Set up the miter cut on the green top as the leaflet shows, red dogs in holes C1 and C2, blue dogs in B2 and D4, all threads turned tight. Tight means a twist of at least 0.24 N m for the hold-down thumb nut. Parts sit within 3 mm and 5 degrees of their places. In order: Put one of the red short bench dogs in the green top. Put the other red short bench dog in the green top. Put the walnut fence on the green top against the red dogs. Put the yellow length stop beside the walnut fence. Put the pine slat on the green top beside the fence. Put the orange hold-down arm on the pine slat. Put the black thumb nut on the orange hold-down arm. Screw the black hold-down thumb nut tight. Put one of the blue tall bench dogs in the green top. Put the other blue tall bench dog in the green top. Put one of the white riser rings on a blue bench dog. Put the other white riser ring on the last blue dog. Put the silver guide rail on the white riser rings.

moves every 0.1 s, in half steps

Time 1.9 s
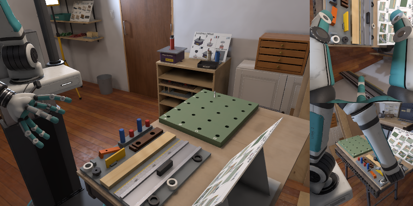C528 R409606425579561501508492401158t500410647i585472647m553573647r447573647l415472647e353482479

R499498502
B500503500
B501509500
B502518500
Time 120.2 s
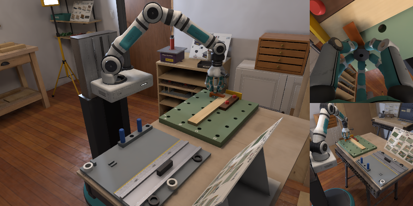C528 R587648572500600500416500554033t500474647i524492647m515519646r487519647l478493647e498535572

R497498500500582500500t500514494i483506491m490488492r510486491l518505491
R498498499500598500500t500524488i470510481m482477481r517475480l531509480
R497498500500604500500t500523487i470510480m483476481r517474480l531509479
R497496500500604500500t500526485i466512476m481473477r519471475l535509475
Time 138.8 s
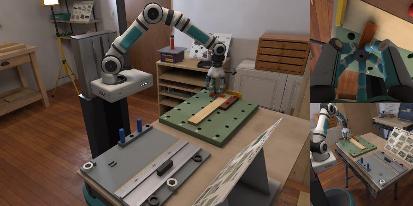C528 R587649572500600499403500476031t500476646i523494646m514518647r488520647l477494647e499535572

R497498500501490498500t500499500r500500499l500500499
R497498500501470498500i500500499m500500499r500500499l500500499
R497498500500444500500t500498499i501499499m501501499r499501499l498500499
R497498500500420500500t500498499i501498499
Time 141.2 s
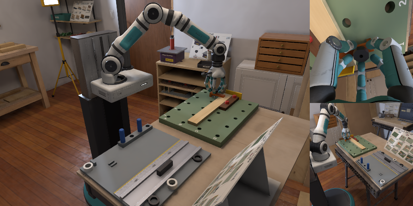C528 R587649572500600500532500595041t500471646i527491647m517523647r483523647l473491647e499535572

R497498500500398500500
R497498500501400498500
R497498500501408498500
R497496500498422499500
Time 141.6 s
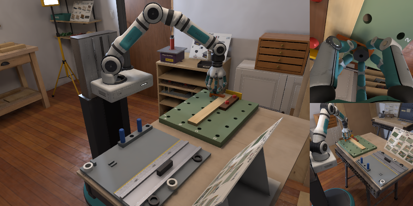C528 R587649572500600500461500592041t500471646i527491647m517523647r483523647l473491647e499535572

R497498500498452499500
hold
R496498499500498500500
hold
Ri498500500m499499500r501498500l502500500
Rt500504501i494501500m497496500r503495500l505502500
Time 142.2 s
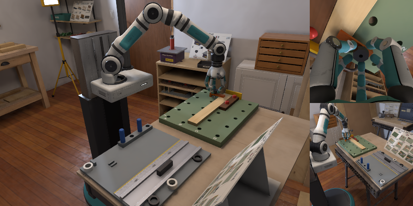C528 R587649572500600500449500586041t500471646i527491647m517523647r484523647l473491647e498535572

R497498500500502500500i494502500l505502500
R497498500500504500500t500505500i494502500m497496500r504495500l506502500
R497498500500508500500t500506499m497495499r502497499l501500499
R497498500500528500500t500502499i499501499m497495500r501499499
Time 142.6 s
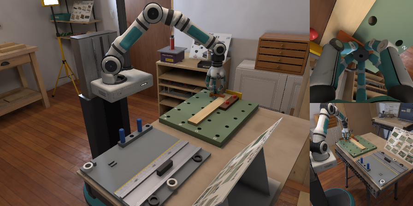C528 R587649572500600500452500588032t500475647i523492648m514519647r486519648l476493648e498535572

R497498500500554500500t500505498i491503496m496495497r505493496l509502496
R497498500500578500500t500515492i477508487m487483488r514480487l524507488
R497498500500592500500t500522488i469511480m482476481r519473480l532510481
R497498500500600500500t500524486i467512477m481474478r520471477l533511478
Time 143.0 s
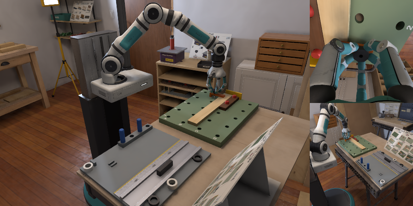C528 R587649572500600500503500600029t500477646i521492647m513518646r488518647l478493647e499535572

R497496500500602500500t500526484i464513473m479472475r521469473l536512474
R497496500500602500500t500528482i462514469m477470471r522466470l538513471
R497496500500602500500
R497496500498602499500t500527482
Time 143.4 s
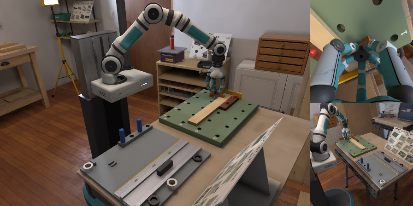C528 R587649572499600500572500569028t500478646i520492647m513518646r488518647l478493646e499535572

R497496500498602499500
R497496500500602500500
R497496500500602500500
R497496500500602500500
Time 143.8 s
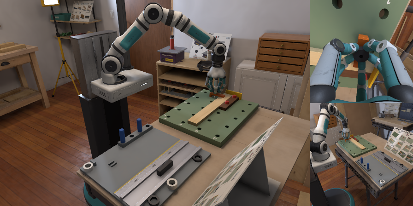C528 R588649572500600500600500500028t500478646i520492647m512518646r488519647l478493646e499535572

R496496499501602498500i463515470m478469471
R496496499501602498500
R496496499500602500500
R497496500500602500500r521465470
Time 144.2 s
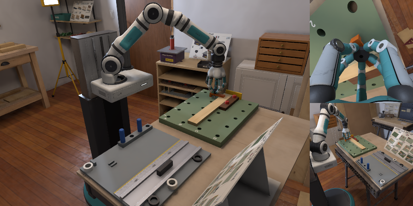C528 R588649572500600500572500430028t500478646i521492647m513518646r488519647l478493646e499535572

R497496500500602500500
R496496499500602500500
R496496499500602500500
R496496499500602500500
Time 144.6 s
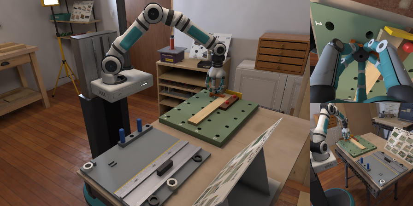C528 R588649572500600500503500400028t500478646i521492647m513518646r488518647l478493646e499535572

R496496499500604500500
R494496501500604500500i463516470r521465469l537514471
R494496501501602498500
R494496501501600498500
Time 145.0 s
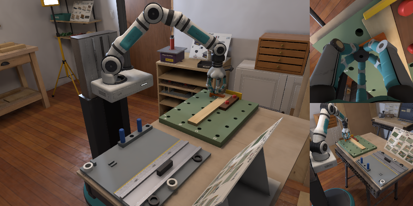C528 R588649572500600500432500427028t500478646i521492647m513518646r488518647l478493646e499535572

R496496502500592500500
R496496502500580500500
R496496502500552500500
R496496499500522500500r519464469l537512472
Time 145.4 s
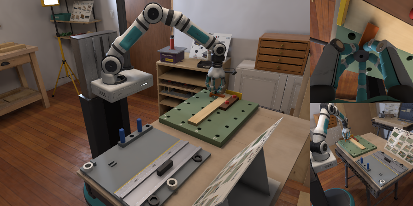C528 R588649572500600500403500475028t500478646i521492647m514517646r489519647l478495646e499535572

hold
Ri463517470r517463470l537509473
Rt500523486i467516475m478474476r516467474l533508477
R497496500500500500500t500510495i485507492m490488492r507485492l515504493
Rt500500499i500499500m500500501r501500500l500501500
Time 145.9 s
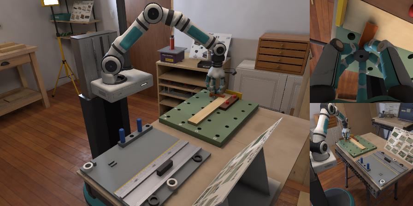C528 R587649572500600500403500476029t500477646i522492647m515517646r489520647l478494647e499535572

R497496500500498500500t500499500m501500500r500501500l499500500
R497498500500494500500i500500499m500500499
R497498500500474500500t500500499i500501499m500500499r499500499l500500499
R497498500500448500500t500499499i501500499m500501499r499501499l499500499
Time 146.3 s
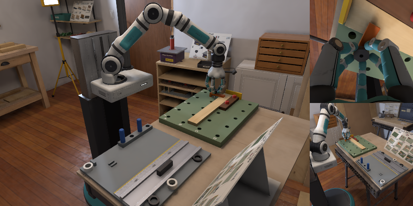C528 R587649572500600500407500462033t500475646i524492647m516519647r488521647l476493647e499535572

R497498500500424500500t500496499i503499499m502503499r498503499l496500499
R497498500501406498500r498503500
R497496500501396498500i502499500m502502500l498500500
R497496500500394500500t500500501i502500501m501502501r497501501l499499501
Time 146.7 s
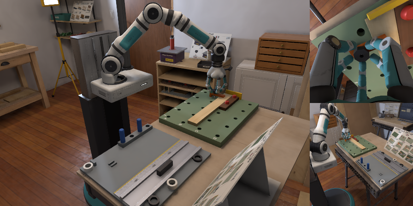C528 R587649572500600500446500416039t500472645i526490646m518521646r486524646l473494646e498535572

R497498500500396500500m500501500r497500500l500498500
R497498500500396500500t500500501i501501500m499501500l500498500
R496498499500396500500m499501500
R497498500500394500500
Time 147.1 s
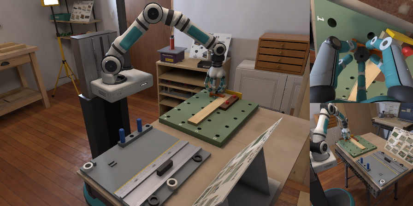C528 R587649572500600500522500402041t500472646i527491647m517522646r484524646l473492646e499535572

R497498500500394500500
R497496500500396500500
R497496500500400500500
R498498499500410500500r500499500
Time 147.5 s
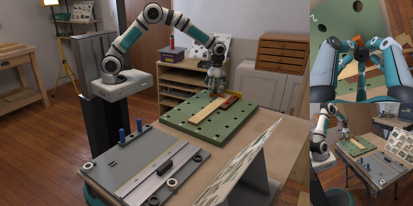C528 R587649572500600500589500454041t500472646i527491647m517523646r484524646l473492646e498535572

R498498499500432500500
R497498500500466500500
R497498500500490500500
hold
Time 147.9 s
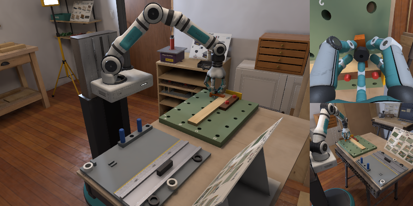C528 R587649572500600500597500476040t500472646i527491647m517523646r484523646l473492646e499535572

hold
Rt500502500i497501500m499499500r501498500l502500500
R497496500500502500500t500504500i495501500m497497500r502496500l504501500
R497496500500506500500t500505500r503496500
R497498500501510498500t500505500i495501500m497497500r503496500l504501500
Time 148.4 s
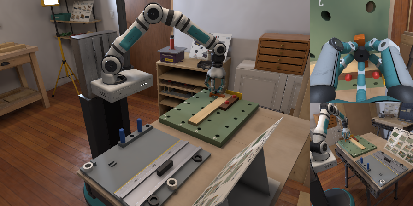C528 R588649572500600500596500473034t500475647i524492647m515520646r485520647l476492646e499535572

R497498500501520498500t500505500i495502500m498496500r501500500l504501500
R497498500500536500500t500499500i500501500m498496500l499500500
R497498500500552500500t500506497i491504495m495493496r505491495l508502496
R497500500500560500500t500517490i477508485m485482486r514478485l522506486
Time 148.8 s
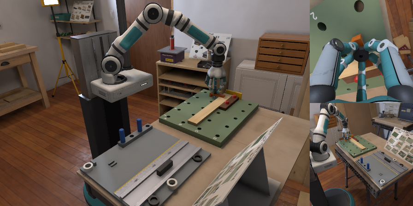C528 R588649572500600500583500445031t500477646i521492646m516517646r487520646l476494646e499535572

R496498499500558500500t500522488i472509482m481479482r517474481l529507482
R496496499500554500500t500523487i471512480m477479480r517472480l532505480
R496496499500558500500t500525485i469515477m473478477r516468477l535503478
R497496500500564500500t500527482i466517473m470477473r516465473l537502474
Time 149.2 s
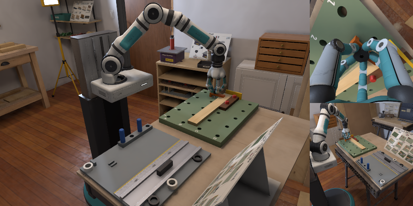C528 R587649572500600500553501415029t500479646i520490645m518514645r491521645l478498645e499535572

R497496500500564500500m469478473r515465473l537500475
R497496500498560499500i467518473m468479473l537499474
R497496500498554499500i468519473m467479473r514464473l538497474
R497496500500544500500
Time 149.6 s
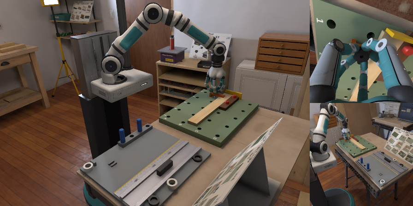C528 R587649572500600500515500401029t500479645i519489645m519513645r493522645l479495645e499535572

R497496498500528500500i469521473m465481473r511462472l539496473
Rt501526483i470522474l537501473
Rt501526483m463482472r510460471
Rt501525483i471523474r509460472
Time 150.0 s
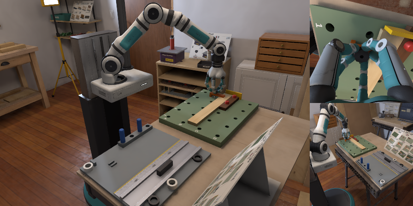C528 R587649572500600500509500400029t500479645i519489645m519513645r493522645l480493645e499535572

Rt501520488i474516481m470483479r510468479l530503481
Rt500507496i491506495m491493495r504489495l511501495
Rt500499500i500500501m501500500r501500500l500501500
Ri501500500r500501500l499500500
